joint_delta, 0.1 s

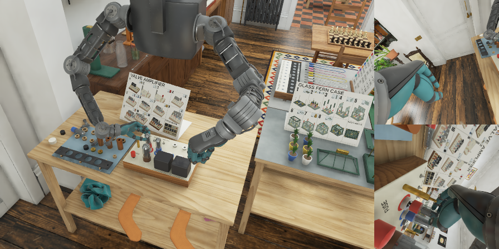R joints 38 35 -89 78 -40 68 -25, 288 -8 967, 2 97 -24, -100 1 -1, 22, tips 18 25 124, 25 62 125, 6 62 125, -10 43 55. L joints 61 42 -30 61 84 -89 -54, 652 371 1289, 2 -5 -100, -49 87 -5, 4, tips 15 -33 124, 16 -61 125, 7 -43 74, -10 -40 66. Torso joints 598. Base. Camera 1247 519 1936, -74 -24 -63, -33 94 3

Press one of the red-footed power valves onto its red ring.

R500504500507498496501485t500540483i496482493m499482491r500500500 L500500500500500500500501t500500500i499501500m500500500r500500500 B500500500
